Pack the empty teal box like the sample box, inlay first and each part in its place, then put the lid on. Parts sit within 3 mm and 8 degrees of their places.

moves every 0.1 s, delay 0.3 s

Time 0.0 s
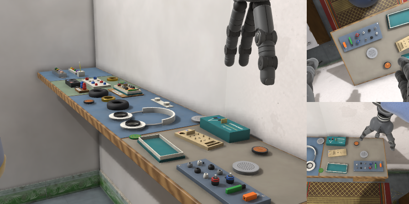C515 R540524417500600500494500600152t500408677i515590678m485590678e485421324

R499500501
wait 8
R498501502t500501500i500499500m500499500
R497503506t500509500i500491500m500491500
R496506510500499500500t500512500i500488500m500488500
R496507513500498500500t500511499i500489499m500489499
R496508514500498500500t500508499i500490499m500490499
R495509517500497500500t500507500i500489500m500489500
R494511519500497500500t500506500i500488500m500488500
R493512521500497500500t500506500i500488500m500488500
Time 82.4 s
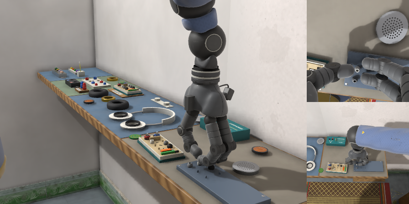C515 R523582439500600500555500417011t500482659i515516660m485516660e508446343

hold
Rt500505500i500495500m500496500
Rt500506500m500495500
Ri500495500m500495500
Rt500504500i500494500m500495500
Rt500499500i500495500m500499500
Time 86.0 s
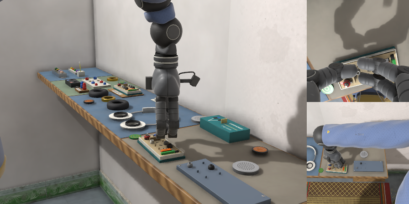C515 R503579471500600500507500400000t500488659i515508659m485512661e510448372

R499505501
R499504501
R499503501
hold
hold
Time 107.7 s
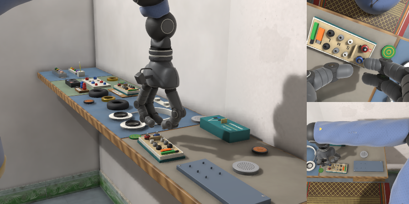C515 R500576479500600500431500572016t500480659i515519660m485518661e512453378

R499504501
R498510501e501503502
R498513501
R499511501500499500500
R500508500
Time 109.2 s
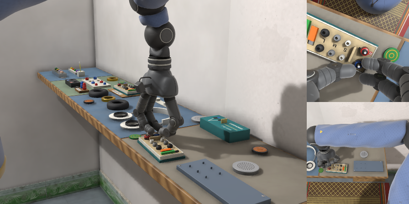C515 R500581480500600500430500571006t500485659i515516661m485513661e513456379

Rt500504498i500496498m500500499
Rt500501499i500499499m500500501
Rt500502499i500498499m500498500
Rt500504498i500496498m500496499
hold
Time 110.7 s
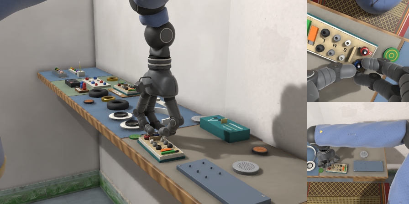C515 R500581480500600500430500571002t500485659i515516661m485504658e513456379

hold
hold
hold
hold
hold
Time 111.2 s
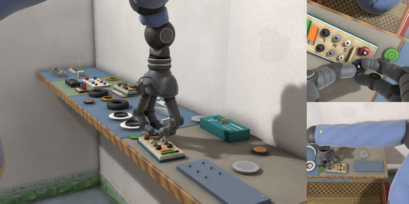C515 R500581480500600500430500571002t500485659i515516661m485504658e513456379

hold
hold
R500499500
R500497500
R499495501t500504498i500493497
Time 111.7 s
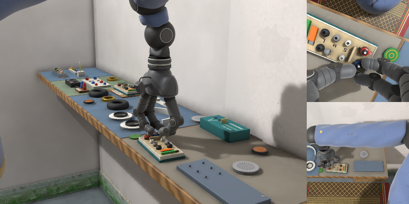C515 R500581480500600500430500571002t500485659i515516661m485504658e513456379

R499493501
R500491501
R502487501500497500500
R505484503500491500500
R512486506500479500500e492485502
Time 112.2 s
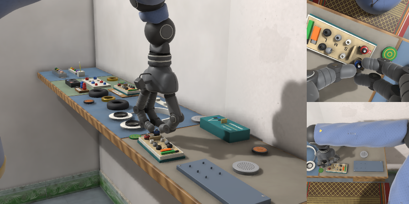C515 R500579480500600500430500571001t500485659i515516661m485504658e512455379

R519492509500468500500e490484507
R521498509500462500500e491487510
R519500509500461499500e492489510
R517502508500461499500e492490511
R516505508501462499500e492491511
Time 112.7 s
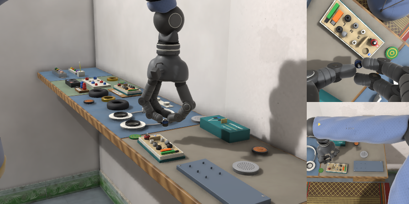C515 R506572482500600500409500542001t500485659i515516661m485504658e509449380

R516511508501461499500
R513517506500463499500
R508520503500473499500
R502521502501484500500
R500514500
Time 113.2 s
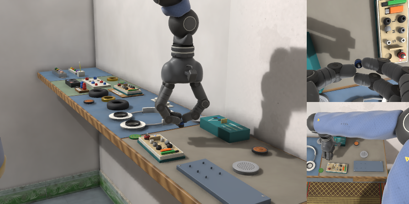C515 R515575486500600500404500473001t500485659i515516661m485504658e505444386

R499506500500498499500
R499501500500500499500
R498500500
hold
R499502500
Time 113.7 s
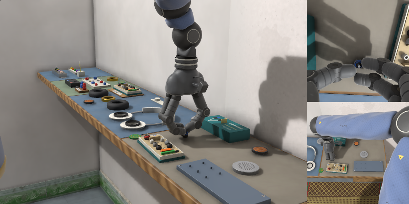C515 R517582487500600500412500453001t500485659i515516661m485504658e505446389

R499504500
R499505500
R499505500
Rt500503498i500493495
R499500500
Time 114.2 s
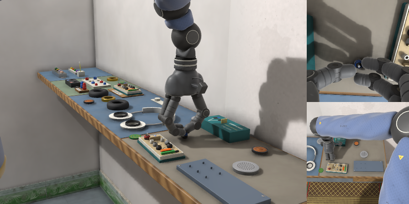C515 R517583487500600500411500454001t500485659i515516661m485504658e506447389

hold
hold
hold
R500501501
hold
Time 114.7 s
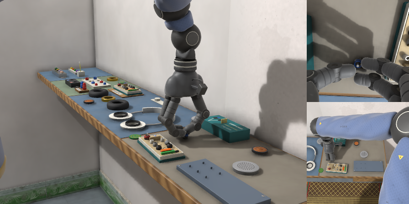C515 R517584487500600500411500454002t500485659i515515660m485504658e506447389

Rt500505498i500494497m500499500
Rt500502499i500497499
Rt500499500i500501500m500501500
Rt500498500i500502500m500502500
Rt500497500i500503500m500504500
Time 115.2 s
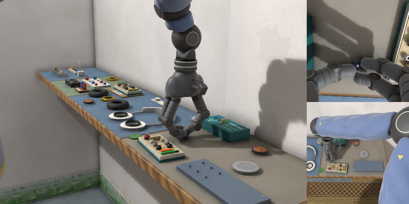C515 R517584487500600500411500454002t500485659i515515660m485503658e506447390

Rt500497500i500504500m500511501
Rt500498499i500501500m500511501
Rm500509501
Rm500505501
R499494500500503500500
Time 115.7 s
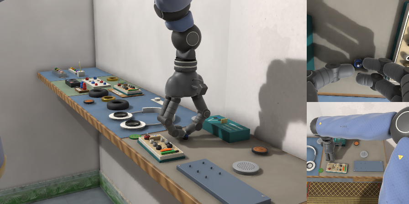C515 R517584487500600500411500454009t500482659i515518660m485510659e506447389

R499485500500508500500
R499482500500518500500t500499500i500501500m500502500
R499487500500531500500
R500494500499540501500e507510494
R500496500499542501500e508511495
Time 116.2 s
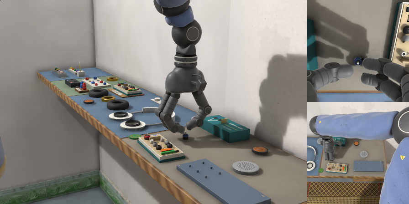C515 R517579487500600500408500461013t500481658i515517660m485517660e506446388

R500496500500542500500e508512494
R500495500500543500500e509513493
R501496499499543500500e508514495
R501497499499543500500e508513495
R501499498500542500500
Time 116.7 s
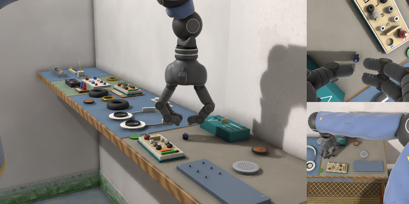C515 R517576486500600500405500532015t500480658i515518660m485518660e509451384

R502499497500542500500
R502501497500542501500e501501497
R502502497499543501500e497495500
R501502498499542500500
R501505499500542500500e506511497
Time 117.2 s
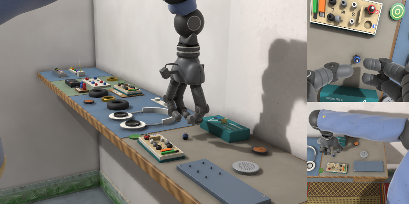C515 R518574485500600500456500590015t500480658i515518660m485518660e514458381

R501508499500540500500e500500500
R499510500500535500500e500500502
R498508500500523500500e502505500
R499504500500510500500
hold
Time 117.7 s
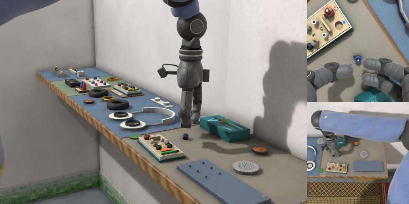C515 R520577484500600500529500596015t500480658i515518660m485518660e514459380

hold
R500505501500493500500
R501510501500486500500
R500513501500484500500
R500511500500487499500
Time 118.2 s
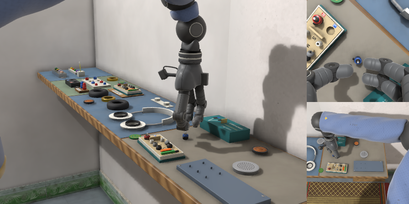C515 R519578484500600500542500591015t500480658i515518660m485518660e514460381

R499509500500492499500
R499507500
hold
hold
Rt500504500i500496500m500496500
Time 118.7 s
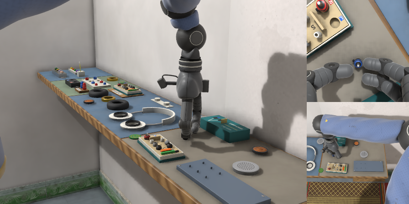C515 R520584484500600500522500598015t500480658i515518660m485518660e515461382

Rt500505500i500495500
Rt500505500i500495500m500496500
Rt500504500i500495500m500496500
Rt500498500i500500499m500496501
Ri500500499m500496500
Rm500495500
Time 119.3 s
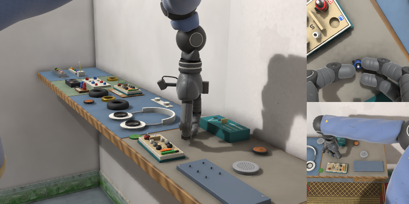C515 R520584484500600500522500598008t500484659i515515660m485515660e515462382

Rt500501500i500499500m500500499
Rt500503499i500498499m500500499
Rt500504500i500497500m500497500
Rt500501500i500499500m500500501
Rt500502499i500498499m500499500
Rt500504498i500497498m500499499
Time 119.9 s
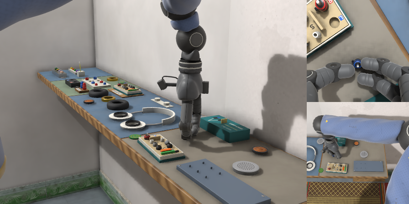C515 R520584484500600500522500598006t500484659i515514660m485510659e515462382

Rt500504497
Rt500505498i500495498m500498499
hold
hold
Ri500494497
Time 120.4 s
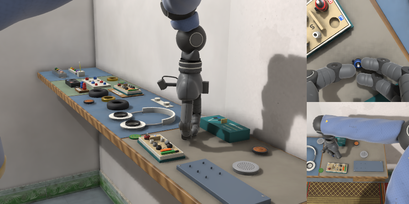C515 R520584484500600500522500598004t500485659i515515660m485508659e515462382

R499499501
R499497501
R499495500
R499493500
R499491500
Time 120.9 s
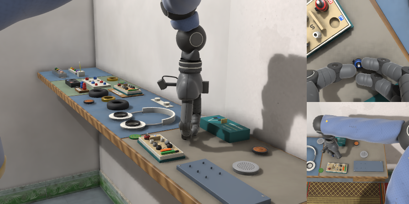C515 R520584484500600500522500598003t500485659i515515661m485507659e515462382

R498486500e496489498
R496481499500497500500e494485497
R486481498500484500500e491481496
R476486496500470500500e490480496
R473493495500463500500e490481497
